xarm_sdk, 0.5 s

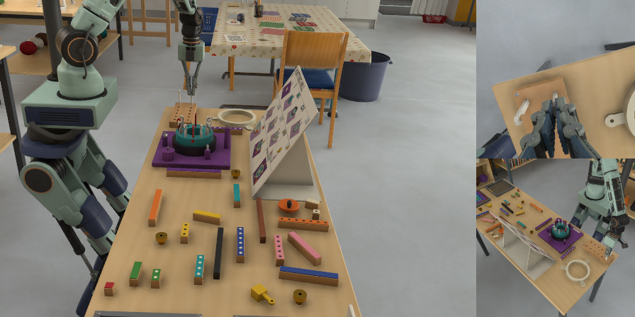R 338 349 87, 0 0 -100, 100 -1 0, 4. Base. Camera 488 -1375 686, 2 89 -46, 100 0 4
arm.set_servo_cartesian([338.1, 349.5, 87.5, -179.9, -0.1, 89.5])
arm.set_gripper_position(24)
base.move(0.0, 0.0, 0.0)

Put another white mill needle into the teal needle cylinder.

arm.set_servo_cartesian([339.2, 330.7, 135.8, -180.1, 0.0, 74.2])
arm.set_gripper_position(0)
base.move(-0.1, -0.2, 0.0)
